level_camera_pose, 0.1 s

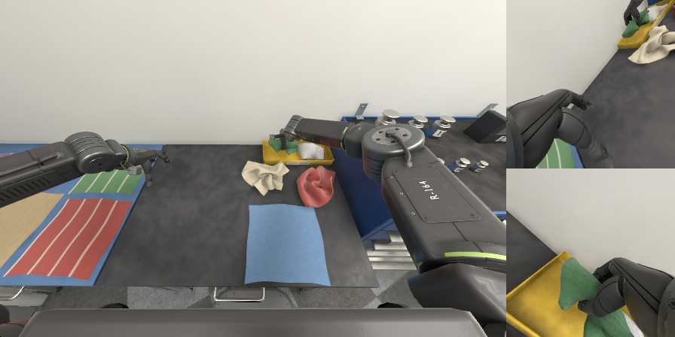R 135 530 581, 0 100 4, 0 -4 100, 18, tips 13 22 105, 18 53 106, 3 53 105, -11 48 103, -23 48 92. L -310 434 348, 0 100 0, -26 0 -97, 81, tips 13 10 103, 20 -89 104, 5 -89 105, -8 -34 56, -17 -33 50. Base. Head 0 50. Camera 1396, 0 77 64, 100 0 0
R534632395500600504500496600018t500500500i500500500m500500500r500500500l500500500 L422608337500600500474500403081t500500500i500500500m500500500r500500500l500500500 B500500500 E500500

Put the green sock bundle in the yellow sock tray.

R533637395500600504500496600003t500504499i500497500r500499499l500501500 L422609337t500501500r500500501 E501500
